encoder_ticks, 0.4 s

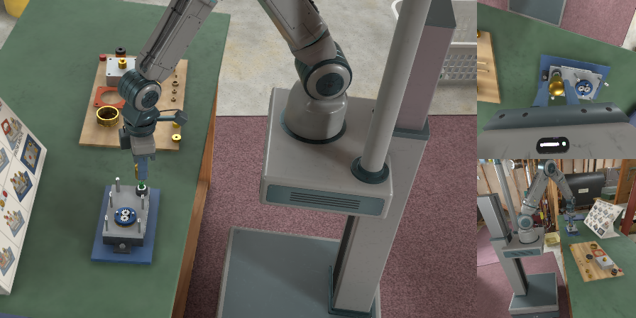R joints -16 29 20 115 -15 39 -154, 440 243 128, -1 0 -100, -34 94 0, 28. Torso joints 511. Base. Camera 194 1416 1286, 2 -73 -68, -99 -10 8
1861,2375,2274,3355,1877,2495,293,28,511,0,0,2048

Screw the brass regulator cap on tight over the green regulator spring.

1859,2391,2269,3361,1870,2469,298,0,511,0,0,2048
